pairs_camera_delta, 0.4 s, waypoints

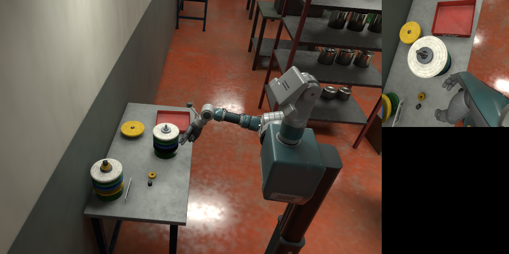R -49 79 1592, -62 78 -12, -3 13 99, 55, tips 15 12 125, 24 82 126, 7 82 125, -10 40 66, -21 39 60. Base. Camera 1246, 6 -78 -63

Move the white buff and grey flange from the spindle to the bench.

position x=+9 y=-88 z=+100 rotation rx=-21.1 ry=+11.2 rz=+15.0 grip=+1 thumb thumb_x=+0 thumb_y=-1 thumb_z=+0 index index_x=+0 index_y=+0 index_z=+0 little little_x=+0 little_y=+0 little_z=+0 | base forward=+0 left=+0 turn_left=+0.0
